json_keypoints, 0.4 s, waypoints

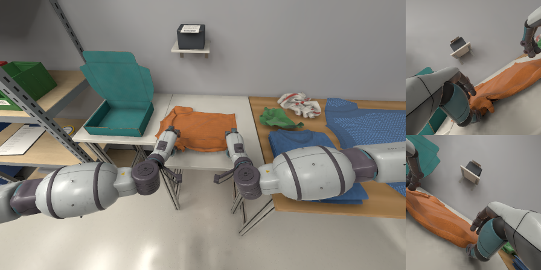R 653 -121 36, 64 0 -76, 76 1 64, 36, tips 21 31 153, 30 87 154, 6 88 154. L 662 129 38, 64 -8 -77, -76 11 -64, 41, tips 21 -29 153, 30 -89 155, 5 -90 155. Base. Head 0 48. Camera 215 0 583, 67 0 -74, 0 -100 0
{"right": {"points": [576.1, -121.4, 127.6, 631.8, -121.3, 17.7, 674.9, -120.8, 54.0], "thumb": [21.3, 30.7, 152.8], "index": [30.0, 87.2, 154.4], "middle": [5.6, 87.8, 154.2]}, "left": {"points": [584.9, 138.1, 129.7, 638.6, 131.9, 18.3, 684.5, 125.2, 57.3], "thumb": [21.4, -28.6, 153.3], "index": [30.0, -89.4, 154.6], "middle": [5.4, -89.7, 154.8]}, "base": [0.0, 0.0, 0.000], "head": [0.001, 0.839]}

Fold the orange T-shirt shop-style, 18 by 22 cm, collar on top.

{"right": {"points": [580.9, -121.4, 125.1, 635.5, -121.4, 14.1, 681.3, -120.8, 52.8], "thumb": [21.3, 27.9, 154.0], "index": [30.0, 86.2, 154.4], "middle": [5.6, 86.8, 154.2]}, "left": {"points": [588.6, 137.6, 127.2, 641.4, 131.7, 14.9, 689.5, 124.7, 56.0], "thumb": [21.5, -25.2, 153.8], "index": [30.0, -87.4, 154.6], "middle": [5.4, -87.7, 154.8]}, "base": [0.0, 0.2, 0.000]}
